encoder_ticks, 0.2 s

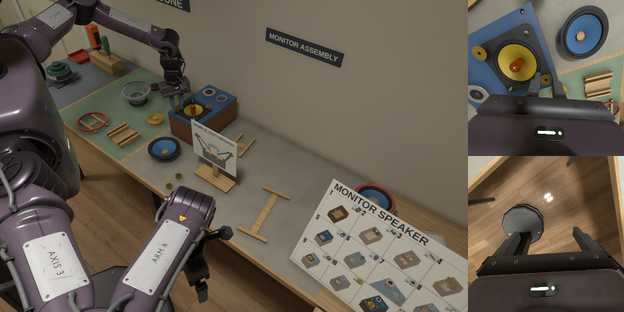R joints 101 84 -120 133 -75 -12 137, 302 -312 193, 0 0 -100, 0 -100 0, 110. L joints 99 52 -129 79 -59 11 -153, 516 391 151, 0 0 -100, -100 1 0, 22. Torso joints 873. Base. Camera 213 -673 979, 33 62 -71, 89 -45 2
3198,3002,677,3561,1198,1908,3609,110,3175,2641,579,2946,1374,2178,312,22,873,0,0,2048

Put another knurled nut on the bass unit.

3198,3001,677,3561,1198,1908,3609,110,3159,2646,605,2940,1361,2169,400,32,873,0,0,2048
